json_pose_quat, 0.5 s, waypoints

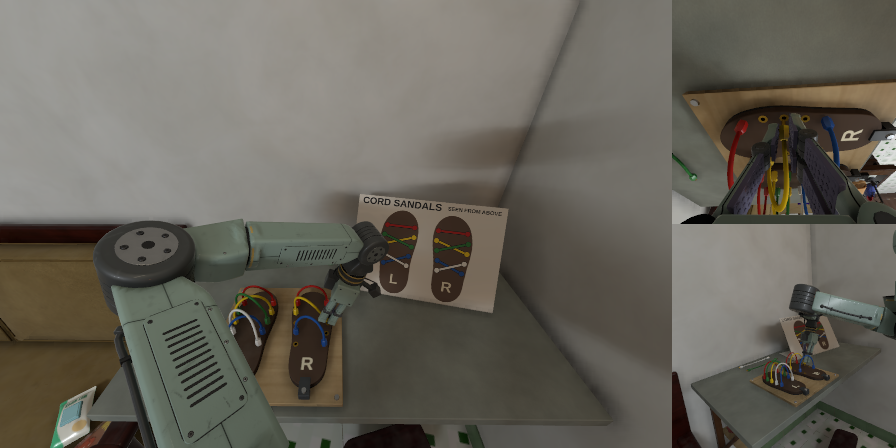R 659 54 64, -2 34 -94, -100 0 2, 12. Base. Camera 245 6 609, 84 6 -54, 7 -100 0
{"arm": {"position": [0.659, 0.054, 0.064], "rotation": [0.116, -0.696, 0.697, 0.128], "gripper": 0.012}, "base": [0.000, 0.000, 0.000]}

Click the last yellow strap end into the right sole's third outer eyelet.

{"arm": {"position": [0.659, 0.051, 0.056], "gripper": 0.000}}
